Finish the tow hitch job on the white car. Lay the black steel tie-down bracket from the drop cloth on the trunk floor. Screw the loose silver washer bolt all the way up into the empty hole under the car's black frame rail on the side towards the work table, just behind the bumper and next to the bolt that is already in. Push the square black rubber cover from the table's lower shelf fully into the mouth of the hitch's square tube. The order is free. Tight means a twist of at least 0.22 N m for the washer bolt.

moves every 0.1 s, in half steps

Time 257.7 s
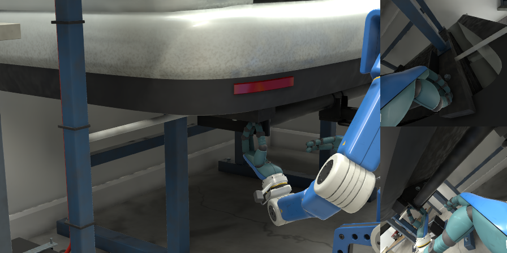C512 R593611670428500430430500572096t515488623i521606624m504606625e726609675 L542589647500400500551500414006t515463623i524442624m506443625e579599560

L500496500500400500500
L500496500501372498500t502479491i498511496
L497496500501366498500i499510497m500508496
L497496500501364498500t501481493i499509497m501507497e573554629
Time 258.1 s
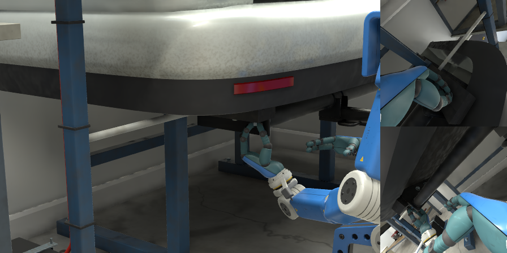C512 R593611670428500430430500572096t515488623i521606624m504606625e726609675 L542589648500400499595501469004t516463623i523442624m505444624e595612573

L497496498501364498500t501483493i499508497m501506497
L497496498501364498500t500485494i498506498m501505498
L498498496501378498500t500490497i499503499m500503499
L498498496501420498500t500497499i500501500m500501500
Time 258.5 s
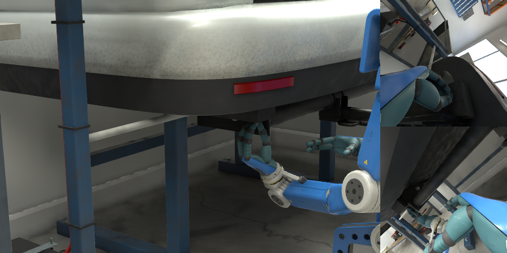C512 R593611670428500430430500572096t515488623i521606624m504606625e726609675 L542589648500400500586500551006t516464624i524443624m506444624e602616598

L500496497501474498500t500501500i500499500m500498500
L498496496502546501500t500502500i500496500m500496500
L501496496500600503500t500502500
L502496497500630503500i500497500
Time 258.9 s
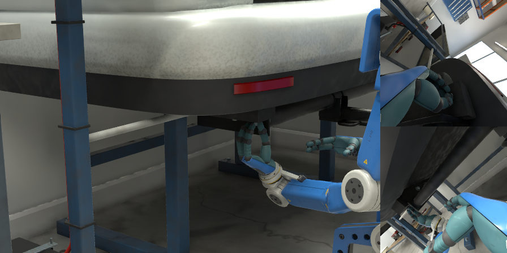C512 R593611670428499430430500572096t515488623i521606624m504606625e726609675 L542589648500400499592500540013t515468624i524440624m506441624e602616595

L503498500500638503500t501500499i501500500m500498500
L503498500502638501500i500501500e428454359
Re499498492 L503498500499638502500t500501500i500502501m501501501
L504498498499636502500t499502501i499501501m501500501
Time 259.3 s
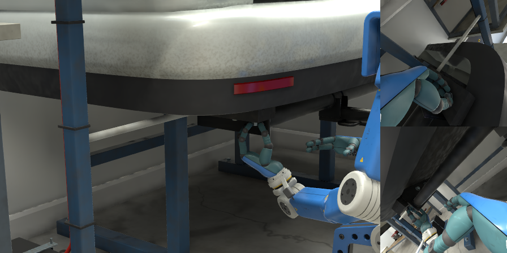C512 R593611670428500430430500572096t515488623i521606624m504606625e726609675 L542589648500400498589501454013t516468623i524440625m506440625e591609569

L501496498499620502500t500491498i499503499m500503499
L501496498499578502500t501481494i498507497m499507496
L500496500499524502500t502477491i498510496m499510495
L502498501500454500500
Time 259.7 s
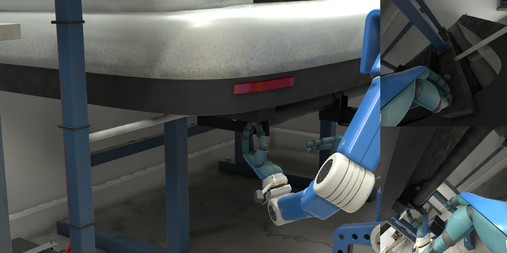C512 R593611670428500430430500572096t515488623i521606624m504606625e726609674 L542589647500400499552501414007t515464623i523441625m506442624e578599560

L500498503501400498500t503480492i498511496m500509496
L500498500501370498500
L498498499500364497500m500508497
L497498498500364497500t501483494i499510497m500506498
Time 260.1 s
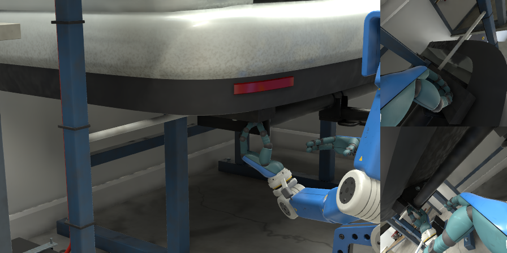C512 R593611670428500430430500572096t515488623i521606624m504606625e726609674 L542589648501400499595501470006t517464623i523441625m506444623e595611573

L497498498501366498500t500484494i499509497
L497498498501364498500t501480492i498510496m499507497
L500498497501380498500t500486495i498506498m500504498
L500498497501420498500t500497499i500501500m500501500
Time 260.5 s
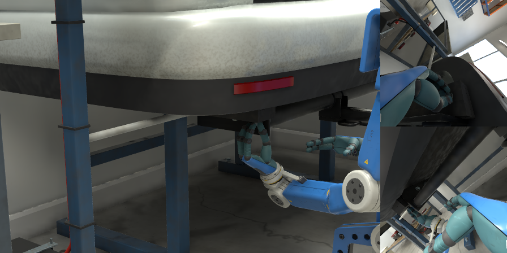C512 R593611670428500430430500572096t515488623i521606624m504606625e726609674 L542589648500400500586500552006t516464623i523442625m506444624e602616599

L500498497501476498500t500501500i501498500m501498500
L498496496502546501500t500503500i500497500m500496500
L500496497502600501500i500497500
L502496497500630503500i500499500e479494357
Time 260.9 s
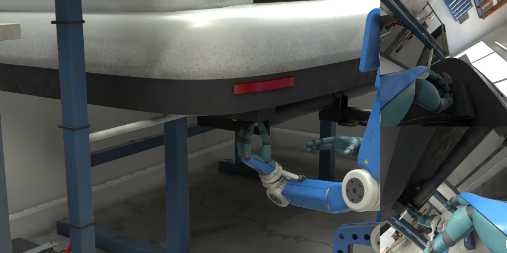C512 R593611670428499430430500572096t515488623i521606624m504606625e726609674 L542589648500400499592500539014t516469624i524439625m506441624e602616595

L504498498500636503500
L503498500500636503500
L503498500499634502500t499498501i500503500m500501501
L501498498499636502500m500498501
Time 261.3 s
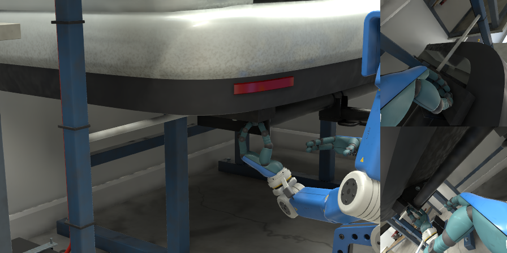C512 R593611670428500430430500572096t515488623i521606624m504606625e726609674 L542589648500400498589501455013t516468624i524439625m506440624e592609569

L501496498499622502500t499498501
L501496498499580502500t500495499m500502500
L501496498500522500500t501485495i499506498m500508498
L502496501500452500500t502483494i498508498m500509497
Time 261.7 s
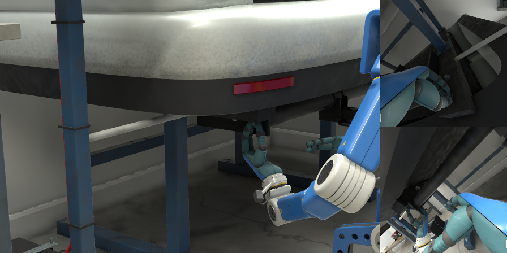C512 R593611670428500430430500572096t515488623i521606624m504606625e726609674 L542589647500400499552501414008t515464624i524442625m506441625e579599560

L502496501500400500500m500509497
L502496501500372500500t501485495i498508498
L500496500501364498500t499485494i499508497
L500496500501364498500t498489496i499506498m499505498
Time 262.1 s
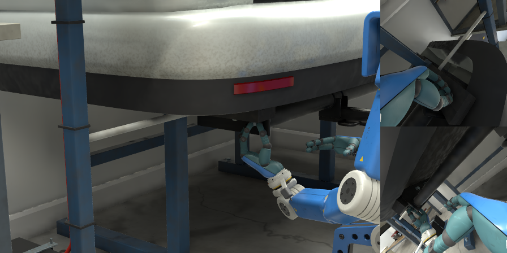C512 R593611670428500430430500572096t515488623i521606624m504606625e726609674 L542589648501400499595501469006t517464624i523443625m507442625e595612573

L498496499500364497500t498492497i499504498m499503498
L498496499500366497500t498493498i499502499m500502499e523514640
L500496500501380498500i500502499
L499496502501424498500t499489496i500503499m500503499
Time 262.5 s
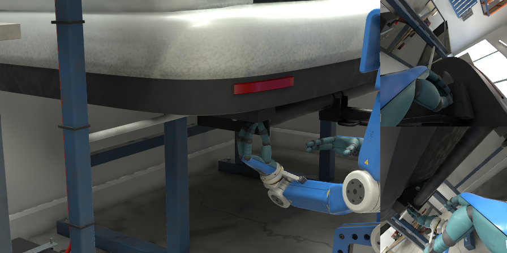C512 R593611670428500430430500572096t515488623i521606624m504606625e726609674 L542589648500400500585500552008t516465624i523443625m506443624e602616598

L500496500501468498500t499485495i500504499m500505498
L498496499
Li499505498
Lt498487496
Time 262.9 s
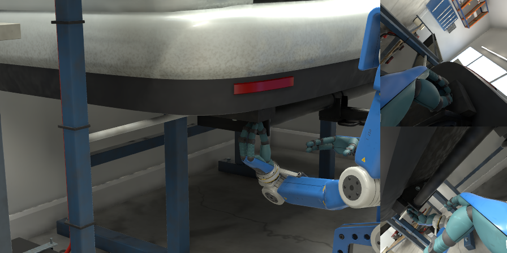C512 R593611670428500430430500572096t515488623i521606624m504606625e726609674 L542589648500400499577499564007t516464624i524444625m507442625e602615603

Lt498488496i499503499
Lt498489496
Lm499505498
Lt498490497m499504498
Li499502499
hold
Lt498489496
hold
Lt498487496i500504499m500505498
Lt498486495m500506497
Lt498485494i499505498
Lt498486495i499504498
Lt498488496m500506498
Lt498487496
Lt498485495
hold
Lt498486495
Lt497488495i499503499
hold
Lt497489496i500503499
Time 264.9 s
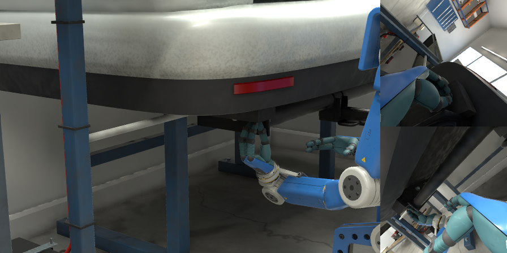C512 R593611670428500430430500572096t515488623i521606624m504606625e726609674 L542589648500400499577499564007t516465624i523444624m506442625e602615603

Lt498486495i500504499m500506497
Lt498484494i499505498m500507496
hold
Li499504499m499507497
L497498500499502502500t499491497i500502499m499504498
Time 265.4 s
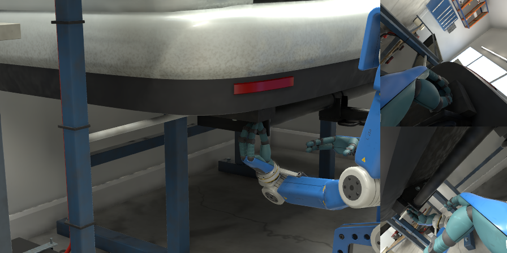C512 R593611670428500430430500572096t515488623i521606624m504606625e726609674 L542589648500400499577499564006t516464623i523444624m506442624e602615603

L496498499499500502500t500499500i500501500m500501500
L494496501498522503500t500502500i500498500m501498500
L496496499498568503500t500503500i500497500m501497500
L498496499499612502500i500497500m500497500
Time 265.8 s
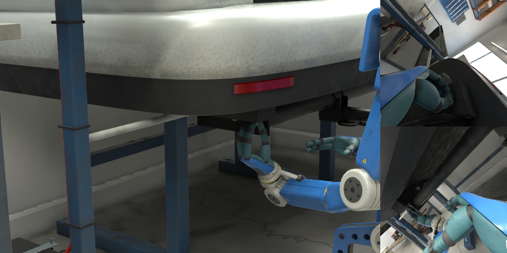C512 R593611670428500430430500572096t515488623i521606624m504606625e726609674 L541589648501400500590501543013t516468624i524442624m507440624e602616599

L501498498499632502500
L503498500497636500500
L503498500497636500500
L503498500497636500500t499499500i500498501
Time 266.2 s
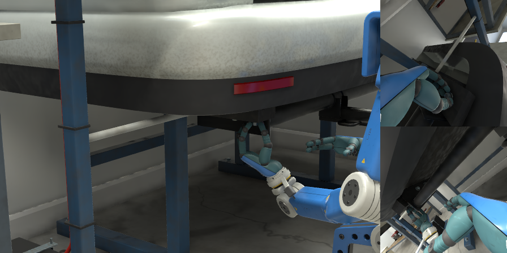C512 R593611670428500430430500572096t515488623i521606624m504606625e726609674 L542589648501400499591501459014t516469624i524440624m507439625e595612573

L503498500497636500500t500491498i499502500m500503499
L501498498497614500500t501483495i499507498m499507497
L500498500498570499500t502477491i498511496m499511496
L500498500500508500500m499511495
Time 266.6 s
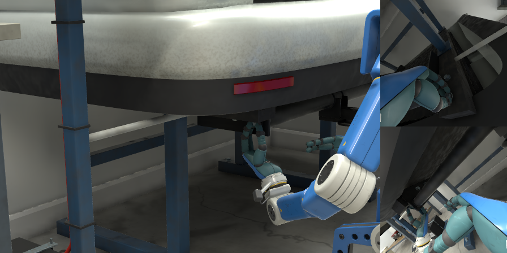C512 R593611670428500430430500572096t515488623i521606624m504606625e726609674 L542589648500400500550500413009t514464623i523443624m506439625e579599559

L502496501502442501500t504478491m499512495
L502496501502392501500i499509497
L499498502501370498500t504478491i498511496m500506498e599576589
L497498500501364498500t502478491
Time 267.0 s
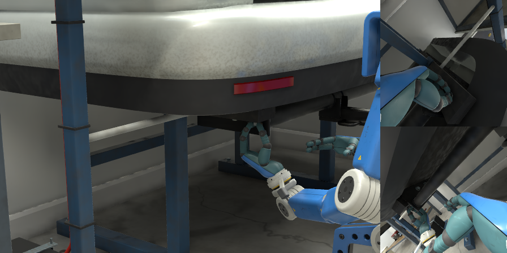C512 R593611670428500430430500572096t515488623i521606624m504606625e726609674 L542589648501400500592501461005t517463623i523442625m505445623e591609568

L497498500501364498500
L496498499501362498500
L496498499501362498500t499480492i498510496m501502499
L496498499501382498500t499489496i499506498m500501499
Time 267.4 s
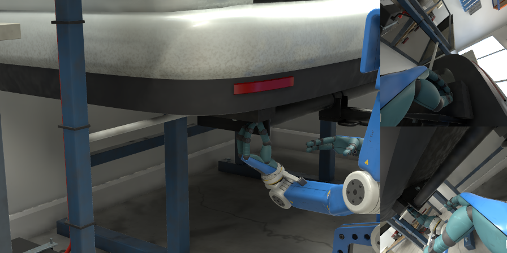C512 R593611670428500430430500572096t515488623i521606624m504606625e726609674 L542589648501400500589501545005t518464623i523442625m506446623e602616593

L498498499501424498500t500499500i500501500m499500500
L498498499501488498500t500502500i500498500m500498500
L498496499500558500500t499503500i500496500m500497500
L500496497500606500500i500497500m500497500e485502379
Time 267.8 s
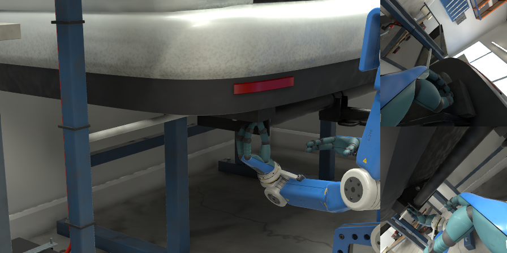C512 R593611670428499430430500572096t515488623i521606624m504606625e726609674 L541588648501400500590501543012t518467624i523439625m505443623e602615599

L501498498500630500500
L501500498498634499500
L501498498497636500500
L502498497497636500500t498501501i500503501m501499503e397424381
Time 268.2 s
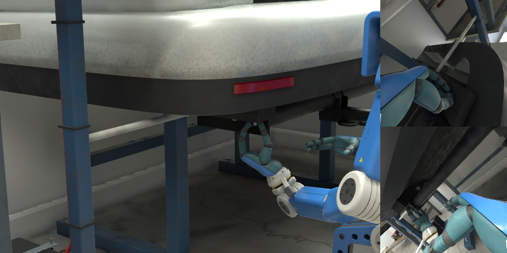C512 R593611670428500430430500572096t515488623i521606624m504606625e726609674 L542588648501400500591501458013t517468624i523438625m505442623e593611572

L501498498499634502500
L501498498498612499500t499498500i500501500m501498501
L501496498500570500500t501487497i499505498m500504498
L501494498500508500500t502478493i499509496m500508496
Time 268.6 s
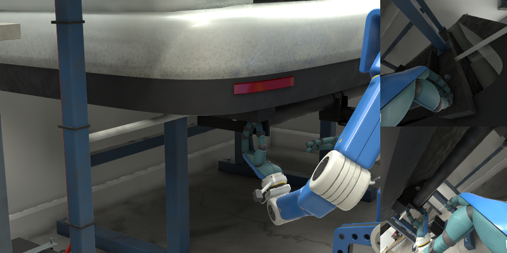C512 R593611670428500430430500572096t515488623i521606624m504606625e726609674 L542589648500400500549500413009t515466624i523442625m506443624e576597560

L500496503500440503500t502476491i499510496m499510496
L500496503500392500500t503476490i498510496m499509496
L499496502500370500500t502480492i498509497m500507497
L499498502501364498500t501480492e589570609
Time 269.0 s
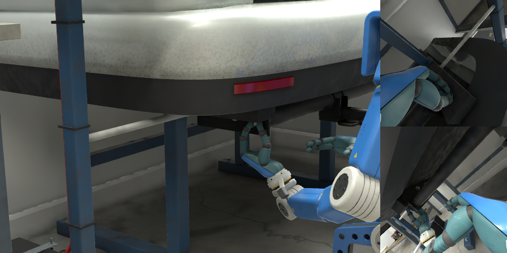C512 R593611670428500430430500572096t515488623i521606624m504606625e726609674 L542588648501400500592501461005t518464624i523442625m506446623e588607567

L497498500501362498500t499481493m501504498
L496498499501364498500t497484494m500503499
L496498499501362498500t496486495i499507498m500502499
L498498499501382498500t498492498i499503499m500501500
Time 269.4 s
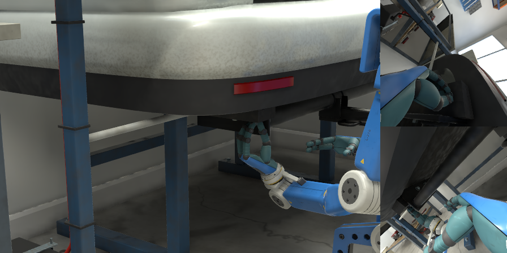C512 R593611670428500430430500572096t515488623i521606624m504606625e726609674 L542588648502400501589502545005t519464624i524442625m506446623e599615592

L498498499502424497500t500499500i500499500m501500500
L498498499501488498500t500501500i500498500m500498500
L498496499500558500500t500503500i500496500m500495500
L501496498500606500500m500496500
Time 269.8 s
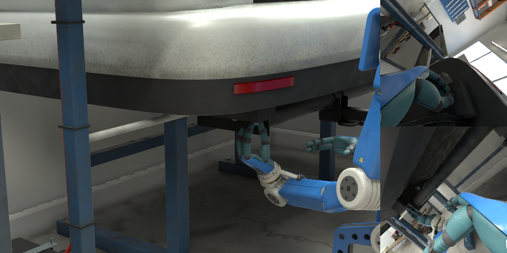C512 R593611670428500430430500572096t515488623i521606624m504606625e726609674 L541588648501400500590501543012t519468624i524439625m506443623e599615597

L504498498500630500500t500501499i500498500e473486360
L504498498500634500500m500499500
L501498498499636502500
L501498498497636500500t497499500m500497502
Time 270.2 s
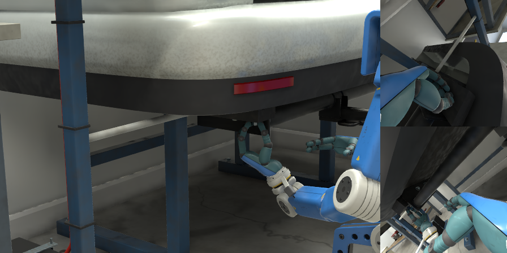C512 R593611670428500430430500572096t515488623i521606624m504606625e726609674 L542588648501400499591501459014t519468624i524438625m506441623e591610572

L501498498497636500500t498489498i499505499m500502500
L501498498498612499500t499480493i499510497m500507497
L500496500500570500500t501477491i498511496m499509496
L499498502500508500500i499508497
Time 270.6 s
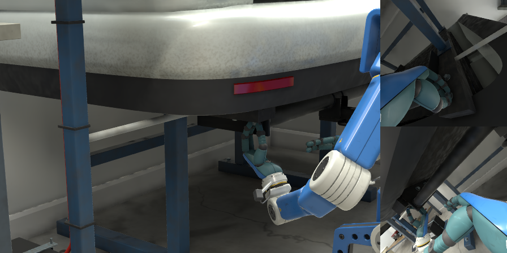C512 R593611670428500430430500572096t515488623i521606624m504606625e726609674 L542589648500400500550500413007t514464623i523442624m506443623e576597560

L499498502502440501500t504478492i498509497m500508497
L500498503502392501500
L498496503500368500500t503478491i498510496
L496496502501362498500i499511496m499507497
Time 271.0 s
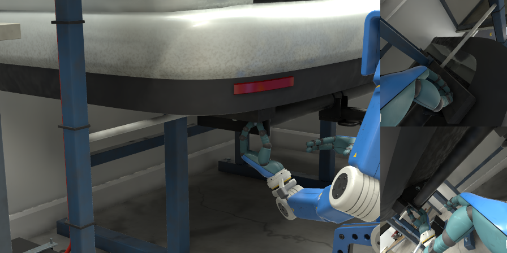C512 R593611670428500430430500572096t515488623i521606624m504606625e726609674 L542588648501400500592501460006t518464623i523441624m506445623e588607567

L496496499501360498500t500479491m499506497
L496496499503360500500e551536645
L496498499501360498500t500481492i498509497m500504498
L497498500502384497500t499482493
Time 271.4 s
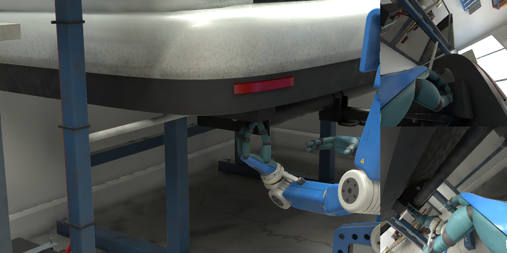C512 R593611670428499430430500572096t515488623i521606624m504606625e726609674 L542588648502400501589502545005t519464623i524442624m506447623e599615592

L498498499502428497500t498482493m500502499
Lt497483493
Lt496483494
Lt496484494
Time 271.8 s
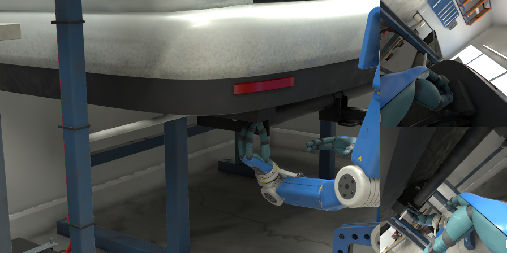C512 R593611670428500430430500572096t515488623i521606624m504606625e726609674 L542588648501400501579502561005t519463623i523441625m505447623e599615601

Lm501501500
L498498499t495484494i499508497
hold
hold
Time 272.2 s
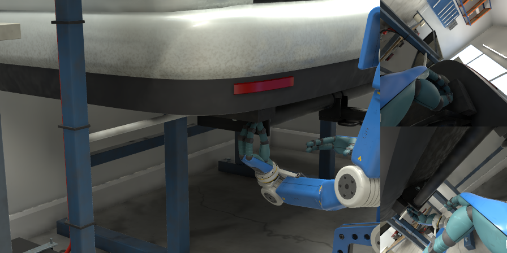C512 R593611670428500430430500572096t515488623i521606624m504606625e726609674 L542588648501400501579501561005t519463623i524441625m506446623e599615601

Lt494486495m500501500
L500498497502496497500t497492497i499504499m500501500
L500500497502492497500t500498500i500501500m500501500
L500500497504506495500t501501500i500498500m500498500
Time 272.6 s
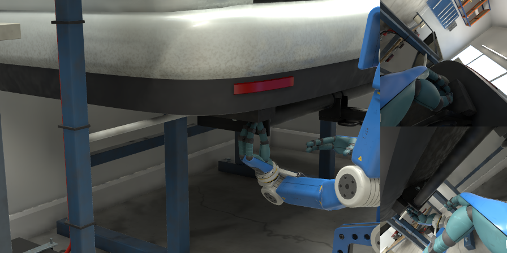C512 R593611670428500430430500572096t515488623i521606624m504606625e726609674 L542589648500400500578500563007t518465624i524441625m506446624e599615601

L498500496502552497500t501503500i500496500m500496500
L501498496501600498500
L502498497502628501500i500499500e478490359
L504498498502634501500i500501500
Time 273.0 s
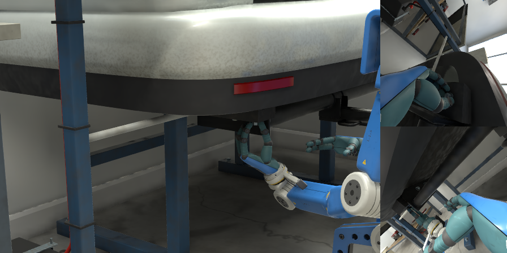C512 R593611670428500430430500572096t515488623i521606624m504606625e726609674 L542588648500400499600500505014t519469624i524438625m506442624e599615586

L503500500500636500500t500498499
L503498500499634502500t496496501i500503501m500499502
L503498500500634503500t497499500i499499500m500498501
L501496498502616501500t498490497i499504499m500503499
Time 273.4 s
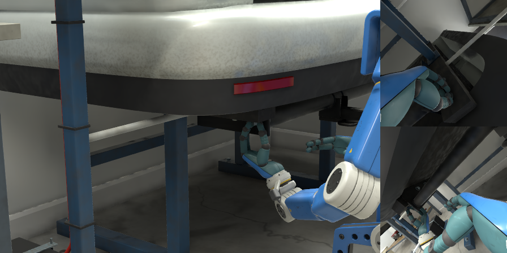C512 R593611670428500430430500572096t515488623i521606624m504606625e726609674 L542589648499400499568500427012t516467624i524439625m506441625e584604564

L498498499500576500500t501481492i498508496m500508496
L498498499500516500500t503478490i498510496m500510495
L499498502500446500500t504479491i499508497
L499498502500394500500t504478491i499509497m499510496
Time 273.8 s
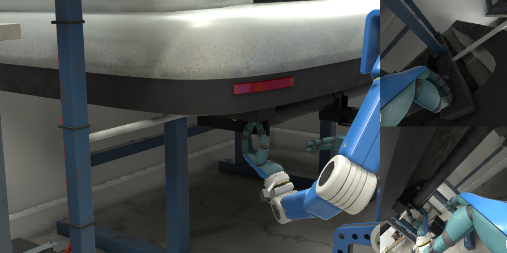C512 R593611670428500430430500572096t515488623i521606624m504606625e726609674 L542589648499400499567500426006t515464623i523442624m507444623e579600561

L497498500498368499500m499509496
L496498499500362497500e590572610
L496498499500364497500
L497498498501364498500
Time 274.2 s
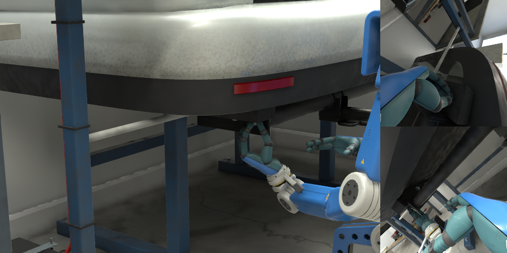C512 R593611670428500430430500572096t515488623i521606624m504606625e726609674 L542588648500400500600500504006t516464623i523442624m506445623e596613579

L497498498500364497500
L497498498500380497500t501486495i499505498m500504498
L500500497501422498500t500498500i500501500m500501500
L500500497501482498500t500502500i500498500m500498500
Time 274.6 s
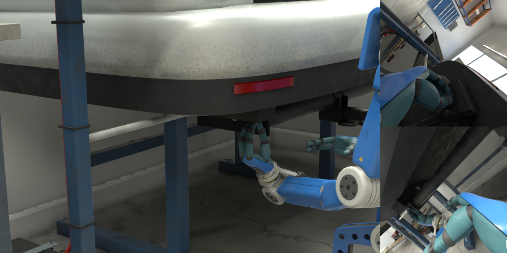C512 R593611670428500430430500572096t515488623i521606624m504606625e726609674 L542589648499400500577500564008t516466624i523441624m506445623e600615601

L500498497503552500500t499502500i500497500m500496500
L501496498502602501500m500497500
L501498498502628501500i500501500
L502498497502636501500t501499499i500501500e452470354
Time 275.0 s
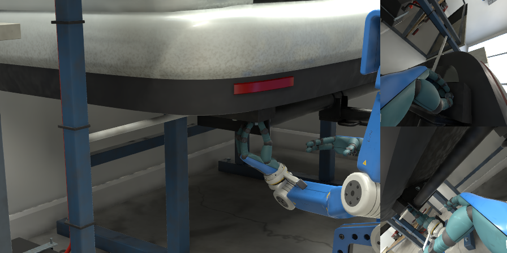C512 R593611670428500430430500572096t515488623i521606624m504606625e726609674 L541588648500400499600499506013t515469624i523440624m506442623e599615586

L502498497502636501500
L503498500502636501500t500501501i500501501m500499502
L503498500500634500500t501495499i500500501m500500501
L501498498499618502500t502484496i499505499m500505498
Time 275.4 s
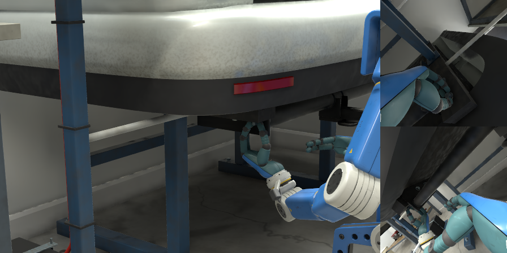C512 R593611670428500430430500572096t515488623i521606624m504606625e726609674 L542589648499400499569500427011t515467623i523441625m506442625e584604564

L500498497499576502500t503475491i498510496m499511495
L500498500500516500500
L500498503500446500500i499509497m499512495
L500496503500396500500i499509497
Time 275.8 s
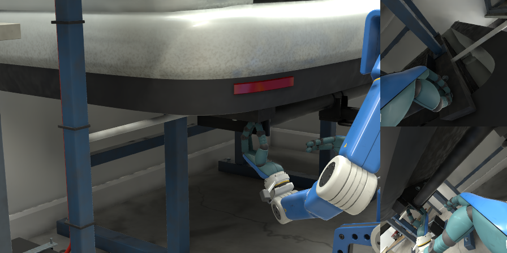C512 R593611670428500430430500572096t515488623i521606624m504606625e726609674 L542589648499400499568500426006t517464623i523443624m505443624e580600561

L499496502498370499500t502478491m500510495
L497496500498364499500t500479492i499508497m500509496
L497496500498362499500t500481492i499506497m500508496e572554631
L497498500498362499500t499482494i499505498m500507497
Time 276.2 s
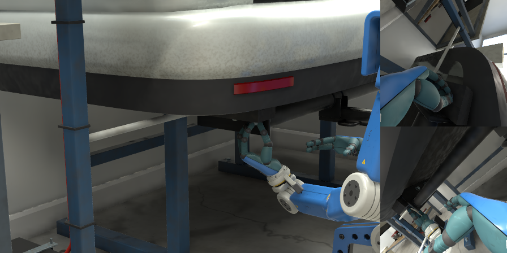C512 R593611670428500430430500572096t515488623i521606624m504606625e726609674 L542588648500400500600500503006t517464623i524444624m506444624e597613579

L497498500500362497500t499484494i499504498m500506497
L497498500500378497500t499490497i499502499m500504498
L497498500502420497500t500498500i500501500m500501500
L498498499501480498500t500501500i500499500m500498500
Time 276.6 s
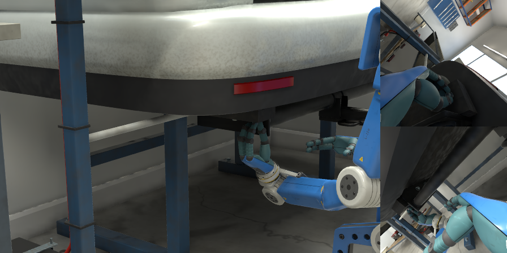C512 R593611670428500430430500572096t515488623i521606624m504606625e726609674 L542589648499400500577499563008t518466624i524443624m506444625e600615601

L498496499503550500500t500503500i500497500m500496500
L501496498502602501500t499502499
L501496498502630501500
L503498500500636500500i501500500e452472354
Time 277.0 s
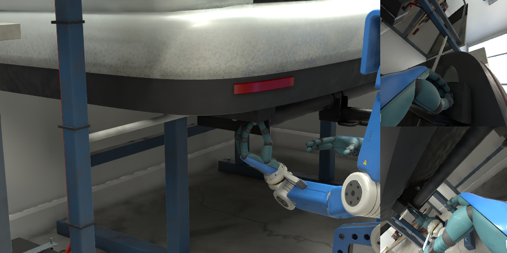C512 R593611670428500430430500572096t515488623i521606624m504606625e726609674 L541588648500400499600500505014t517469624i524440624m506440624e599615586

L503498500500636500500i500501500
L504498498502634501500t498501501i500501501m501502501
L501498498500632503500i500499501m501499501
L501498498500618503500t499495499i499500500m500501499
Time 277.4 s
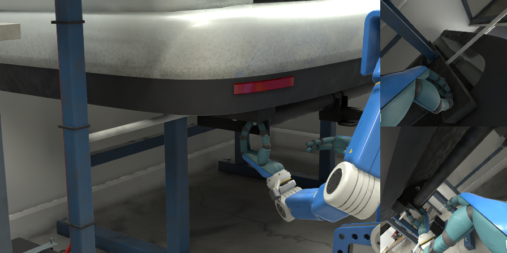C512 R593611670428500430430500572096t515488623i521606624m504606625e726609674 L542589648499400499568500427015t515470624i524440625m507440625e584604564

L500498497499574502500t501485496i499505498m499507497
L501496498500516500500t502477492i498510497m499511496
L500496500500446500500t502483494i499508497m500507497
L499496502500396500500t502486495i499506498m500504498
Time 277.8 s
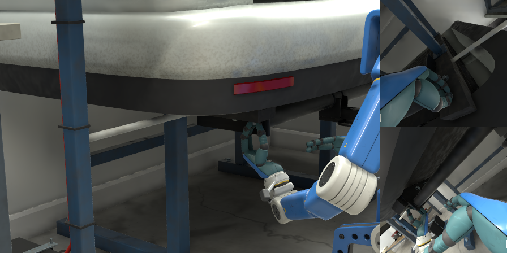C512 R593611670428500430430500572096t515488623i521606624m504606625e726609674 L542589648499400499568500427006t515464623i523442624m506445623e580600561

L499496502498370499500t502485495i499507498m500504498
L497498500500364497500
L497496500500366497500t501482493i499508497m500505498
L497496500500366497500t501480492i498509496e547532640
